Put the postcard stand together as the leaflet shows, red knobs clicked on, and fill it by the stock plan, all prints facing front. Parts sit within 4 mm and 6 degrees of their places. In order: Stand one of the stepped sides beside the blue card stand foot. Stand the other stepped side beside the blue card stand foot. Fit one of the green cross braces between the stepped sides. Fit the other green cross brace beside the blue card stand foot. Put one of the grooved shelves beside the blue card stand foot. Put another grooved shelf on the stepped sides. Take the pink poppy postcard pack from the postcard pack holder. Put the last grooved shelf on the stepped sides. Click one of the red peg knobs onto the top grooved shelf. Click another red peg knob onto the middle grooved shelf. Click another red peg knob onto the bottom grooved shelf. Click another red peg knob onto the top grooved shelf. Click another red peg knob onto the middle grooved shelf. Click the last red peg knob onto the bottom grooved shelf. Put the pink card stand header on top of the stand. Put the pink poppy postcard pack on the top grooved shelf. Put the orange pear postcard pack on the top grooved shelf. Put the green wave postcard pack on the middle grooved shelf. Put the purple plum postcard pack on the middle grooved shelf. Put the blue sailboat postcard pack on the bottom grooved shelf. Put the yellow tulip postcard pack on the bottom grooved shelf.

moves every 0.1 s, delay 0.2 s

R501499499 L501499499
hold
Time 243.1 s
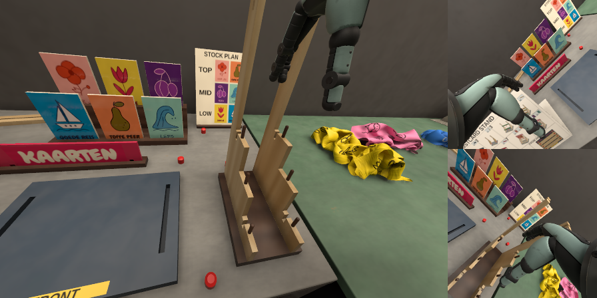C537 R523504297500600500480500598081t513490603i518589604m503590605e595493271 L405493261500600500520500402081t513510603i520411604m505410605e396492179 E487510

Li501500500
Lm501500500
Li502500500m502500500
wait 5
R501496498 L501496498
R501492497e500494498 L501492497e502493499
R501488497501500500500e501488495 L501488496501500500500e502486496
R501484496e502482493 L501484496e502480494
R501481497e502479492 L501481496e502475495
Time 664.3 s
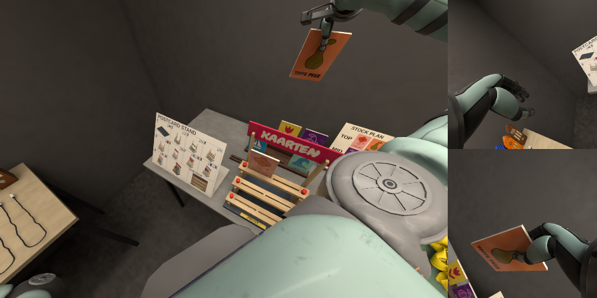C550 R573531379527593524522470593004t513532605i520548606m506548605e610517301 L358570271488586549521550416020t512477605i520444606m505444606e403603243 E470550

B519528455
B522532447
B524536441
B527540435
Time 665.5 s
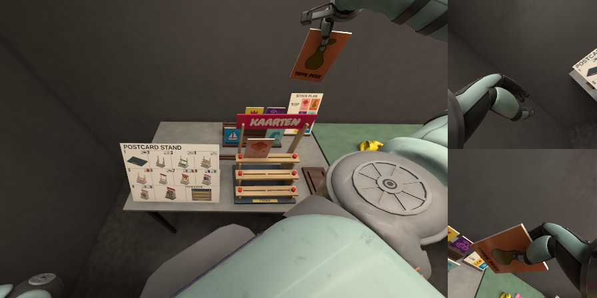C550 R573531380527593524522470593004t513532605i520548606m506548605e610517299 L358571271488586549521550416020t512477605i520444606m505444606e402603246 E470550

B531545426
B530543430
B528540435
B525536440
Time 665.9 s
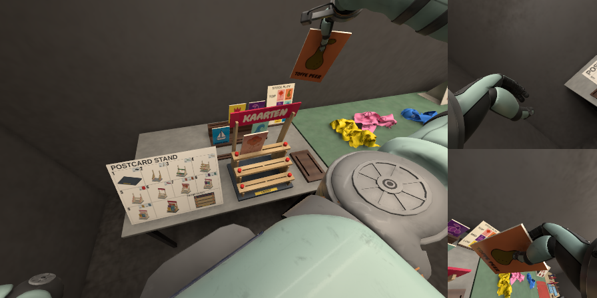C550 R573531379527593524522470593004t513532605i520548606m506548605e611517299 L358571271488587549521550416020t512477605i520444606m505444606e403603245 E470550

B522532447
B520529453
B516525461
B512519469
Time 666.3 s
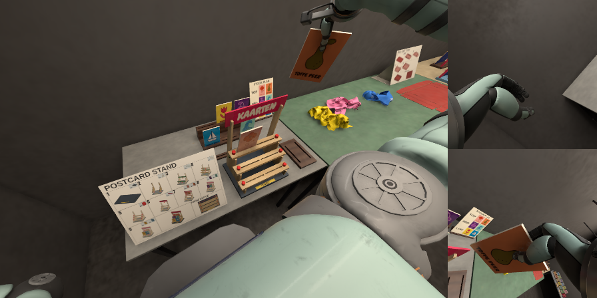C550 R573531379527593524522470593004t513532605i520548606m506548605e612517300 L359571271488587549521550416020t512477605i520444606m505444606e405603244 E470550

B509514477
B506509486
hold
hold
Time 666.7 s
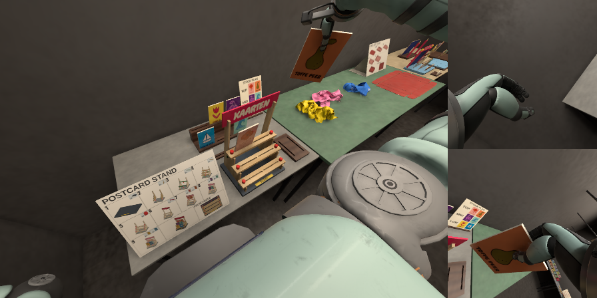C550 R573531379527593524522470593004t513532605i520548606m506548605e613517301 L359571271488587549521550416020t512477605i520444606m505444606e406603242 E470550

hold
hold
hold
hold
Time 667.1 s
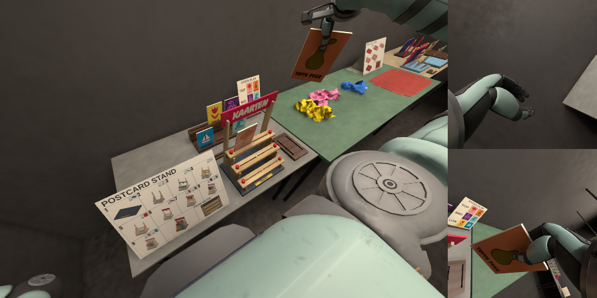C550 R573531379527593524522470593004t513532605i520548606m506548605e611517301 L358571271488587549521550416020t512477605i520444606m505444606e405603242 E470550

hold
hold
hold
hold
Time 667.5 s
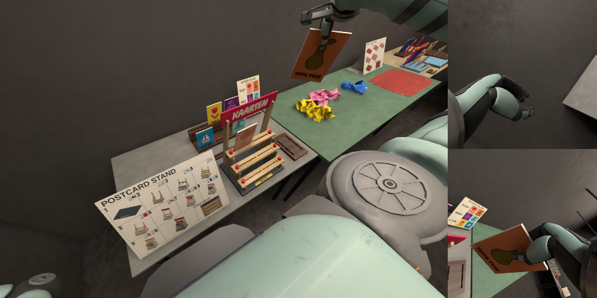C550 R573531379527593524522470593004t513532605i520548606m506548605e612517302 L358571271488587549521550416020t512477605i520444606m505444606e406603242 E470550

R500507496500495499500
R498519494500490499500
R497533492501487499500
R497544491503485499500
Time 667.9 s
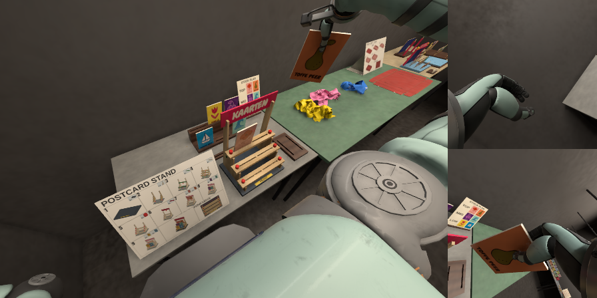C550 R572534379527593525517470594004t513532605i520548606m506548605e613517298 L358571271488587549521550416020t512477605i520444606m505444606e405603242 E470550

R497550492503485500500
R496552493503486501500
R494552494504486501500e504504489
R492551495505486501500e503506497
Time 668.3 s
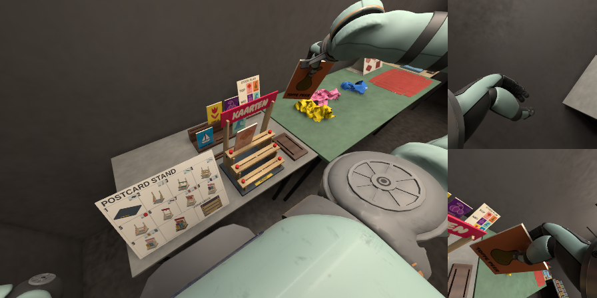C550 R571554377522592534496466594004t513532605i520548606m506548605e616517288 L358571271488587549521550416020t512477605i520444606m505444606e405603242 E470550

R490550496506485502500e501506504
R487549497507484502500
R484547497507484502500
R482545497508484502500
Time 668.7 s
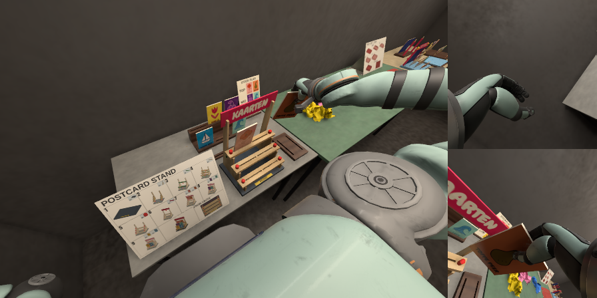C550 R567578375511589545477458588004t513532605i520548606m506548605e617519289 L358571271488587549521550416020t512477605i520444606m505444606e405603242 E470550

R482543499509484501500
R483539502508485501500
R487532503507488501500
R492523502505492501500
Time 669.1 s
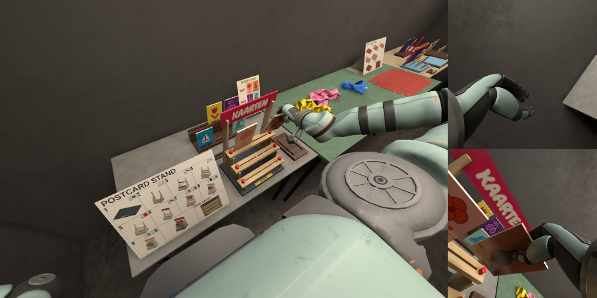C550 R558598376497582556458448574004t513532605i520548606m506548605e613525304 L358571271488587549521550416020t512477605i520444606m505444606e405603242 E470550

R496511501503496501500
hold
R500497498500500500500
hold
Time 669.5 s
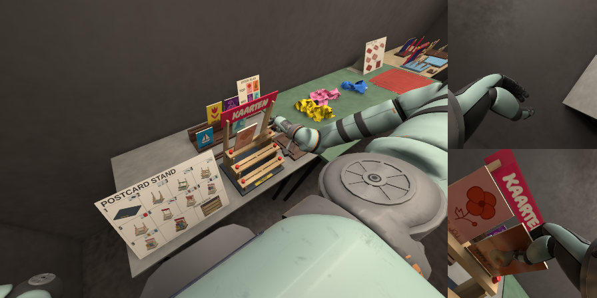C550 R555608377490579561452443566004t513532605i520548606m506548605e609528311 L358571271488587549521550416020t512477605i520444606m505444606e405603241 E470550

hold
hold
hold
hold
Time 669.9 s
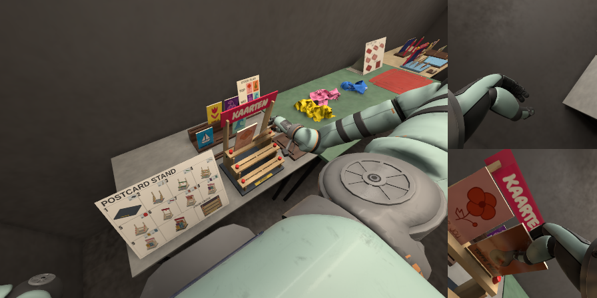C550 R555607377490579561452443566004t513532605i520548606m506548605e609528312 L358571271488587549521550416020t512477605i520444606m505444606e405603242 E470550

hold
hold
R501497498
R501497497
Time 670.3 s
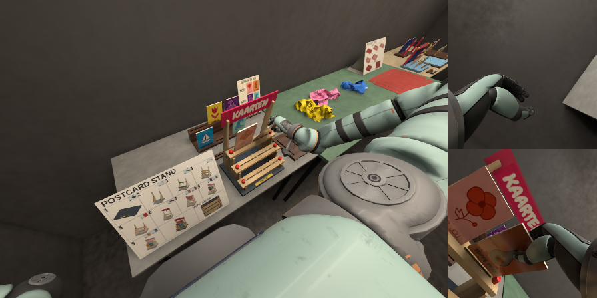C550 R555607377490579561452443566004t513532605i520548606m506548605e609528311 L358571271488587549521550416020t512477605i520444606m505444606e405603242 E470550

hold
hold
hold
hold
